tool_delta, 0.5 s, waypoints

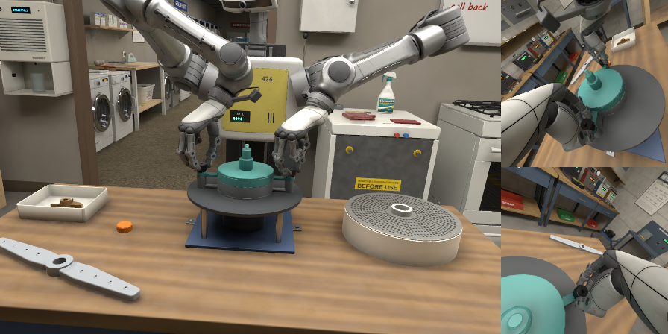R -108 268 839, 1 100 1, -81 1 -58, 18, tips 15 31 134, 27 65 136, 7 65 135, -11 46 60. L 102 268 826, 1 100 1, 82 -1 58, 17, tips 15 -31 134, 27 -64 136, 6 -65 136, -11 -46 60. Base. Camera 1245, 1 31 95, 100 -4 0

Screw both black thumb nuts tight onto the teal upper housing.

R501499502499500588485t501523492i496486495m499490495r500499500 L497500502500500588485t500479494i497511497m500512495r500501501 B500500500
